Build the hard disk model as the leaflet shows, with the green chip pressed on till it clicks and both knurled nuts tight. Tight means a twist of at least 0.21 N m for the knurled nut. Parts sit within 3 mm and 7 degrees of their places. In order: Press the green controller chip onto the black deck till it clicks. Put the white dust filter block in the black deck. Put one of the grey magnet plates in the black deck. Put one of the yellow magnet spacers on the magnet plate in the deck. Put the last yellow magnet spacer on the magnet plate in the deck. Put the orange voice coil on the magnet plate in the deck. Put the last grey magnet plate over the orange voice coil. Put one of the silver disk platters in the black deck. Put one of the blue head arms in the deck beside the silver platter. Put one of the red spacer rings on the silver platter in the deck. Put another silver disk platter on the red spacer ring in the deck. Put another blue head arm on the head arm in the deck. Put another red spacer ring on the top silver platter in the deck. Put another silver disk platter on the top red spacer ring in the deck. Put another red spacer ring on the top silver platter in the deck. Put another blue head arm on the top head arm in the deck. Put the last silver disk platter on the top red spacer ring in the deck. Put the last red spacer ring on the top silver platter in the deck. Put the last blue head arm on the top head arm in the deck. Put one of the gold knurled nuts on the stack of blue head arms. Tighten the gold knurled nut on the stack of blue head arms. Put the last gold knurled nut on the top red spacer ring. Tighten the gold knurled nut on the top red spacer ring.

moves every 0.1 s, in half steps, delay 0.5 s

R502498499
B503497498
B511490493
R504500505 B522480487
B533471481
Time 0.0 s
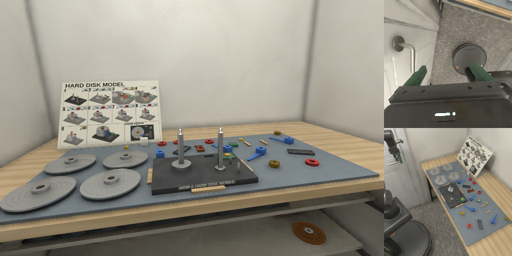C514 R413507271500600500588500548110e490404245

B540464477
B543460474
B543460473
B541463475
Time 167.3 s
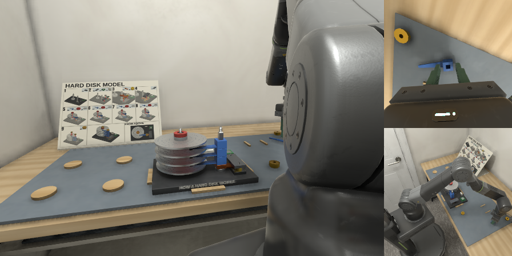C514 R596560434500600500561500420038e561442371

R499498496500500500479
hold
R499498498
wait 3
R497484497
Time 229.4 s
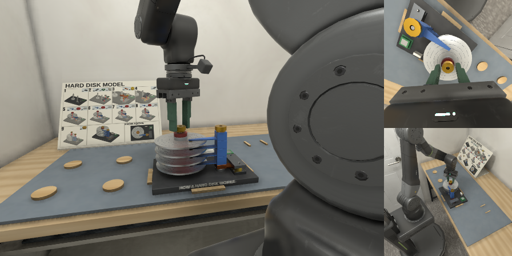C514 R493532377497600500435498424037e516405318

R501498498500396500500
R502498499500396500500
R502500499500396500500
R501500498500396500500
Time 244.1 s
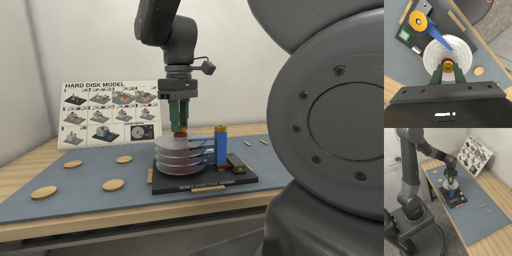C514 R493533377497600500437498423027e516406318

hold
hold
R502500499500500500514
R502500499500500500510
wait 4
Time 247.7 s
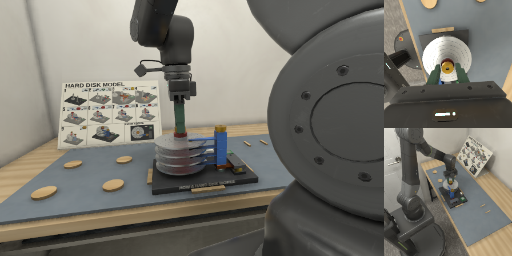C514 R494533376501600502465498594037e515405317

R499498498501400502500
R502500499500434500500
R502500499
hold
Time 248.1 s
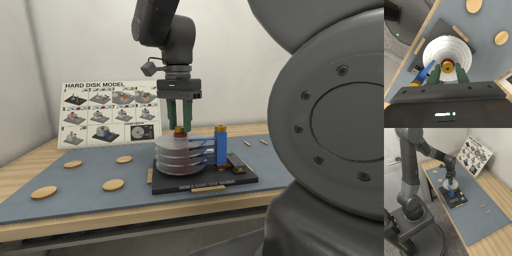C514 R493533377499600502409498541037e516405317

hold
R501498498500500500479
hold
hold
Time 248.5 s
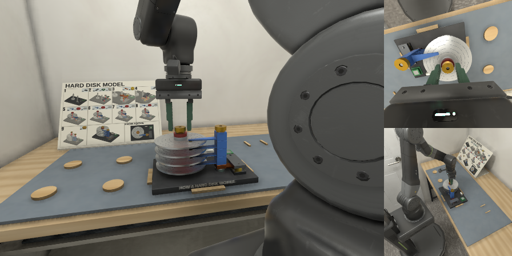C514 R493533377498600501400498494037e516405317

R500500500
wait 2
R500500500501520502500
R500500500500560500500
R500500500500592500500
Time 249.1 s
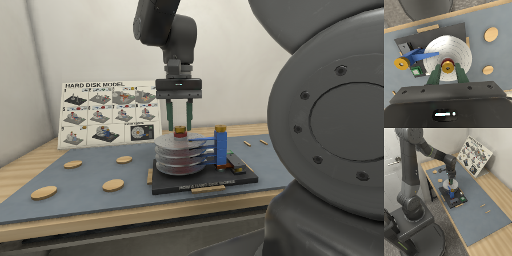C514 R494533376498600501400498494027e516405317

R500500500502604499500
R500500500502604499500
R500500500500604500500
R502500499500606500500
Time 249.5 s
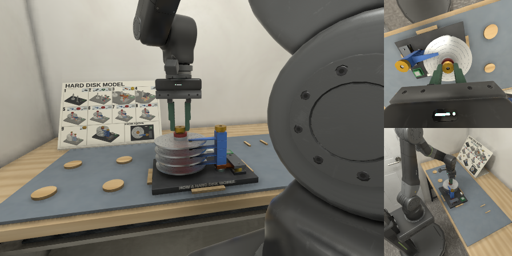C514 R494533376499600502401498514027e516405317

R502500499500606500500
R502500499500604500500
R502500499502604499500
R502500499502604499500
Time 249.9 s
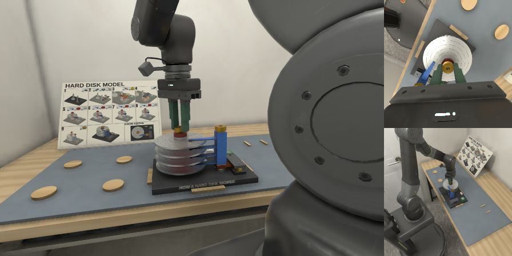C514 R494533376501600502439498579027e516405317

R502500499500604500500
R502500499500604500500
R502500499500606500500
R502500499500606500500
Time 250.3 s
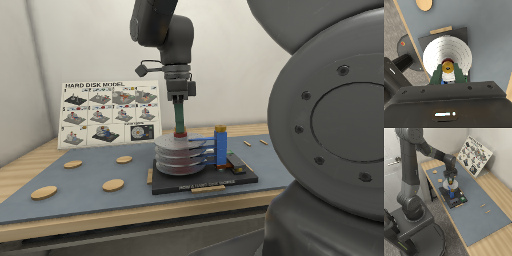C514 R494533376502600501513498599027e515406318

R502500499500604500500
R502500499499604498500
R502500499499604498500
R502500499500604500500
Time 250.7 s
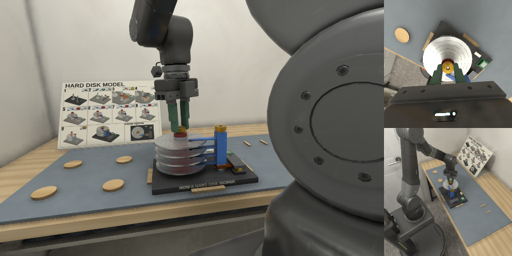C514 R494533376503600499579498561027e515406318

R502500499502604499500
R502500499499606498500
R502500499499606498500
R502500499499604498500
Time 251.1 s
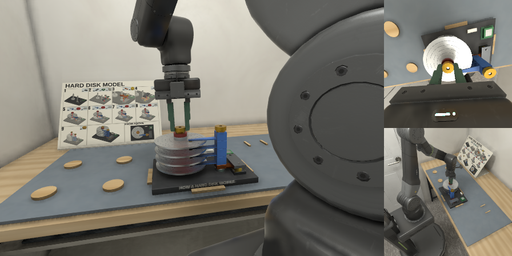C514 R494533376501600497599498487027e515406319

R502500499499604498500
R502500499499604498500
R502500499499604498500
R500500500500604500500
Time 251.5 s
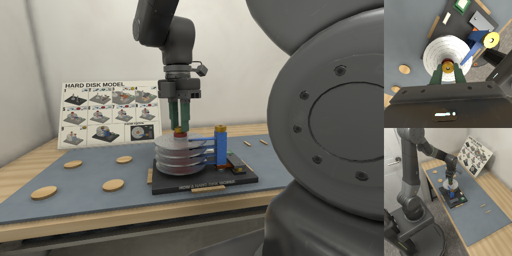C514 R493533376499600497561498420027e515406319

R500500500500604500500
R500500500500586500500
R500500500500544500500
R500500500500512500500
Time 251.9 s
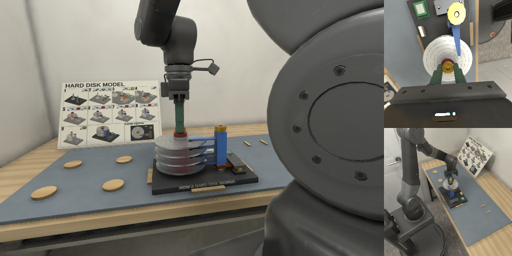C514 R493533376498600498487498401027e516406319

hold
hold
R499500498500500500515
R499500498500500500510
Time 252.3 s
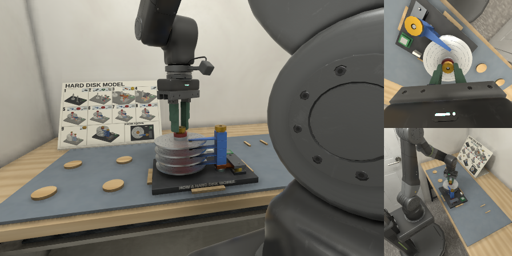C514 R493533376497600500435498424027e516406318

hold
hold
hold
hold
R502500499500480500500
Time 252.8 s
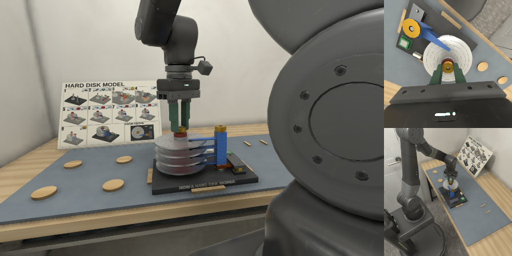C514 R493533376497600500434498425039e516405318

R502500499500440500500
R502498499500408500500
R501498498500396500500
R501498498500396500500
R501500498500396500500
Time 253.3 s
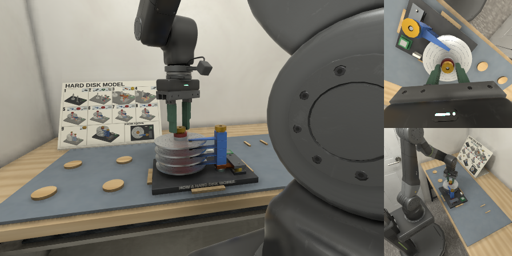C514 R493533376497600500436498424037e516406318

R502500499500396500500
R502500499500396500500
R501498498500394500500
R501498498500394500500
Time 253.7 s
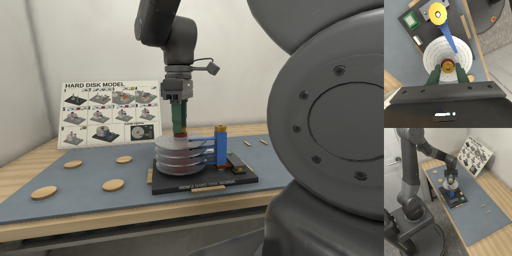C514 R493533376498600498497498400037e516406319

R502500499500396500500
R502500499500396500500
R502500499500396500500
R502498499500396500500
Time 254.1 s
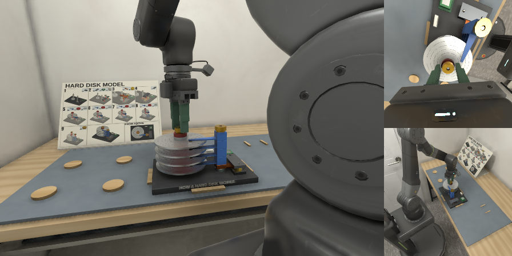C514 R494533376500600497568498427037e515406319

R502498499500396500500
R500498500500396500500
R500500500500396500500
R500500500500394500500
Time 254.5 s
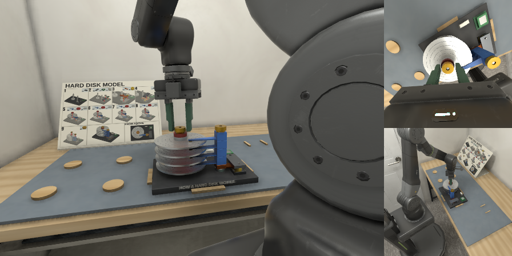C514 R494533376502600498600498497037e515406319

R501498498500394500500
R501498498500396500500
R500500500500396500500
R500500500500396500500
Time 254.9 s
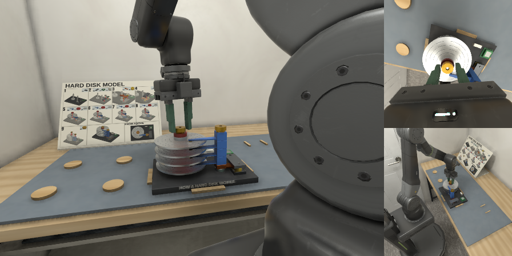C514 R494533376503600500573498568037e515406318

R502500499500396500500
R502498499500396500500
R499498498500416500500
R499498498501456502500
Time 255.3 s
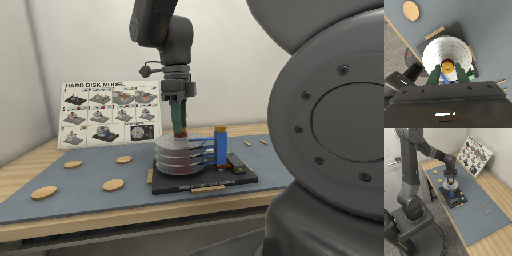C514 R494533376502600502503498600037e515406318

hold
hold
hold
R500500500500500500479
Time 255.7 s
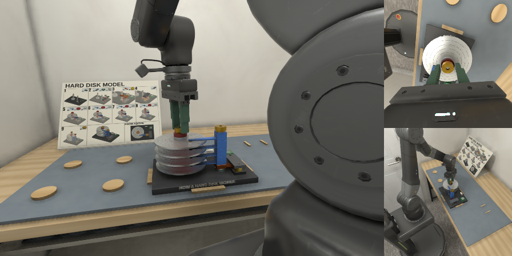C514 R494533377501600503433498574037e515405317

hold
hold
hold
hold
hold
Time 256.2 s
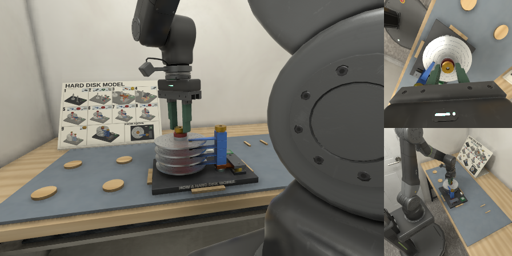C514 R494533376499600503425498566037e516405317

R500498500502520499500
R500498500502562499500
R502498499500594500500
R502498499500604500500
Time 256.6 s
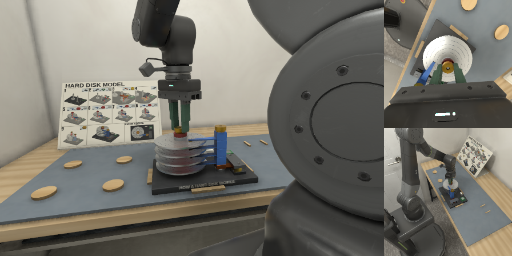C514 R494533376500600502425498566027e516405317

R502498499500606500500
R502498499500608500500
R502498499500606500500
R502498499500606500500
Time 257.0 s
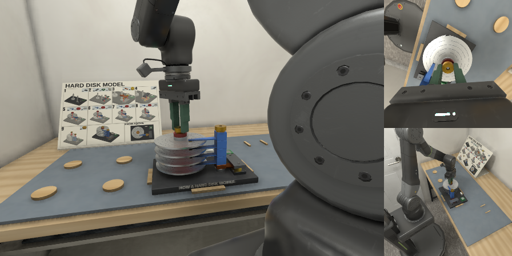C514 R494533376501600503448498585027e515406317

R502498499500606500500
R502498499500608500500
R502498499500608500500
R502498499500606500500
